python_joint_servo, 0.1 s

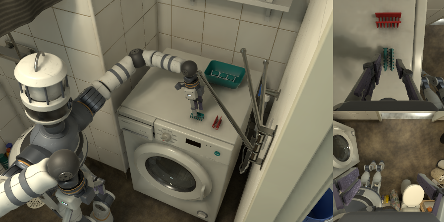R joints 170 38 66 85 -45 -111 45, 344 -220 277, 0 0 -100, 0 -100 0, 120. L joints 153 75 55 90 -82 -87 11, 424 470 60, 21 0 -98, 0 -100 0, 34. Torso joints 402. Camera 713 -452 1071, -30 62 -73, 91 42 -1
right.servo_j([2.960, 0.666, 1.147, 1.489, -0.779, -1.933, 0.790])
right.gripper.move(0.120)
left.servo_j([2.668, 1.316, 0.959, 1.563, -1.432, -1.522, 0.199])
left.gripper.move(0.034)
torso.move(0.402)

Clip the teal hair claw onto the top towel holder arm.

left.servo_j([2.652, 1.319, 0.948, 1.571, -1.440, -1.492, 0.203])
